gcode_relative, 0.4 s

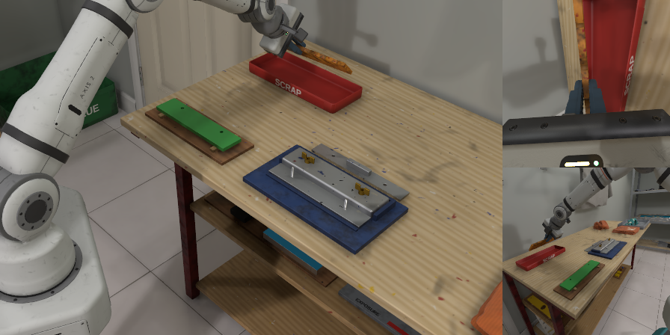R 748 401 893, 64 31 -70, -62 -33 -71, 8. Base. Camera 139 -825 1586, 29 73 -62, 93 -37 1

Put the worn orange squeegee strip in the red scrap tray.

G91 G1 X20.1 Y46.1 Z-32.3 A-1.0 B4.6 C-3.1 S0.4
